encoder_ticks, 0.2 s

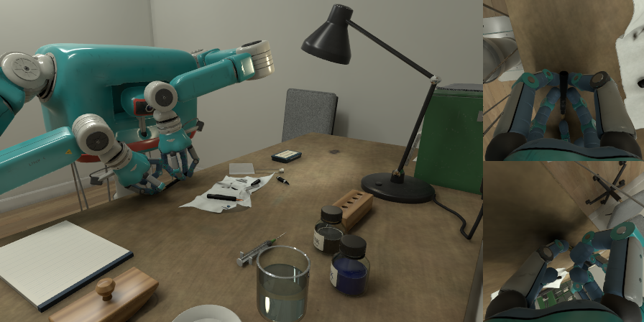R joints 32 51 -41 137 73 -71 -21, 295 -103 11, -4 63 -78, -5 78 63, 7, tips 0 0 124, 19 0 91, 0 20 91, -19 0 91. L joints 102 13 -88 105 -88 86 151, 303 -18 29, 6 20 -98, 77 61 17, 15, tips 0 14 122, 13 0 122, 0 -14 122, -14 0 122. Torso joints 313. Camera 930 -500 315, -63 72 -31, 75 66 -1
2409,2626,1587,3603,2880,1241,1808,7,0,0,124,19,0,91,0,20,91,-19,0,91,3205,2195,1047,3244,1042,3026,3762,15,0,14,122,13,0,122,0,-14,122,-14,0,122,313

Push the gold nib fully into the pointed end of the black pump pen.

2410,2627,1587,3605,2881,1240,1811,7,0,-1,124,19,0,91,0,20,91,-19,0,91,3200,2203,1050,3253,1036,3017,3763,0,0,9,119,8,-1,119,1,-7,118,-8,-1,119,313
